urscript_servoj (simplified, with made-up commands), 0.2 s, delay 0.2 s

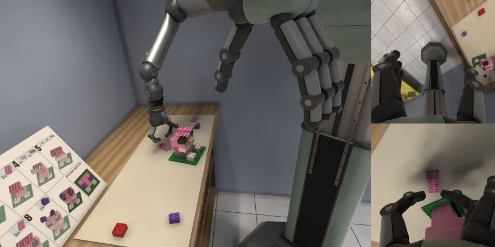R joints 68 87 -114 100 -44 -8 -85, 300 -546 55, 0 -1 -100, -100 -7 0, 28, tips 0 -23 129, 23 102 129, 0 22 131, -23 102 130. L joints 132 19 -110 114 -68 34 -86, 440 50 452, 0 0 -100, 0 -100 0, 126, tips 0 76 145, 23 -74 147, 0 -74 147, -23 -74 147. Torso joints 885. Base. Camera 673 204 555, -50 -73 -46, -79 60 -11
right: servoj([1.1801, 1.5223, -1.9922, 1.7369, -0.7708, -0.1455, -1.4793])
right: rq_move(199)
right: set_thumb([0.000, -0.023, 0.129])
right: set_index([0.023, 0.102, 0.129])
right: set_middle([0.000, 0.022, 0.131])
right: set_ring([-0.023, 0.102, 0.130])
left: servoj([2.3079, 0.3335, -1.9285, 1.9850, -1.1948, 0.5951, -1.5022])
left: rq_move(0)
left: set_thumb([0.000, 0.076, 0.145])
left: set_index([0.023, -0.074, 0.147])
left: set_middle([0.000, -0.074, 0.147])
left: set_ring([-0.023, -0.074, 0.147])
set_torso([0.885])
set_base([0.000, 0.000, 0.0000])

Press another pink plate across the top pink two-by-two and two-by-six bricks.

right: servoj([1.1743, 1.5156, -1.9951, 1.7290, -0.7621, -0.1430, -1.4753])
right: set_thumb([0.000, -0.024, 0.129])
right: set_index([0.023, 0.103, 0.129])
right: set_middle([0.000, 0.021, 0.131])
set_base([0.000, 0.000, -0.0004])
